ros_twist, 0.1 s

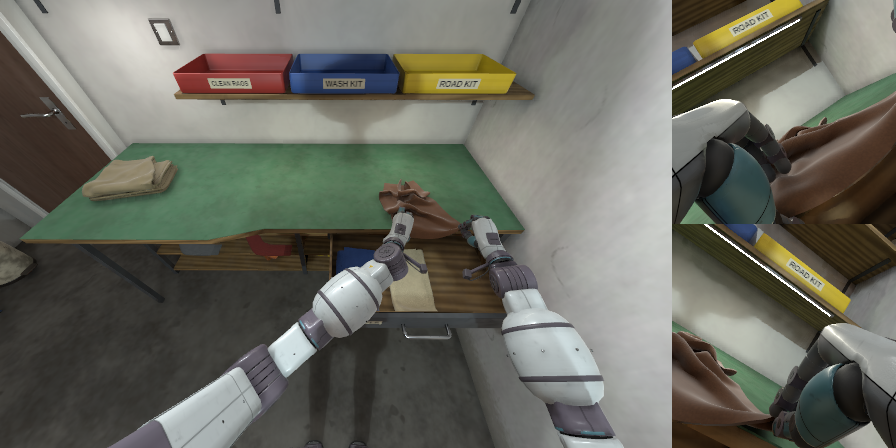R 703 -465 846, 72 -5 -69, 69 -5 73, 0, tips 19 49 153, 30 64 155, 7 64 154. L 742 -251 807, 61 -19 -77, -73 23 -64, 52, tips 21 -20 154, 30 -91 154, 6 -92 154. Base. Head 0 49. Camera 182 0 1464, 66 0 -75, 0 -100 0

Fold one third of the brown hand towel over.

right_twist: {linear: {x: 0.000, y: 0.000, z: 0.000}, angular: {x: 0.00, y: 0.00, z: 0.00}}
right_gripper: {position: 0.000}
right_thumb: {thumb_x: 0.000, thumb_y: 0.000, thumb_z: 0.000}
right_index: {index_x: 0.000, index_y: 0.000, index_z: 0.000}
right_middle: {middle_x: 0.000, middle_y: 0.000, middle_z: 0.000}
left_twist: {linear: {x: -0.012, y: 0.001, z: 0.006}, angular: {x: 0.00, y: 0.00, z: 0.00}}
left_gripper: {position: 0.043}
left_thumb: {thumb_x: 0.000, thumb_y: -0.010, thumb_z: 0.000}
left_index: {index_x: 0.000, index_y: 0.000, index_z: 0.000}
left_middle: {middle_x: 0.000, middle_y: 0.015, middle_z: 0.000}
cmd_vel: {linear: {x: 0.000, y: 0.000}, angular: {z: 0.00}}
head: {pan: 0.00, tilt: 0.00}
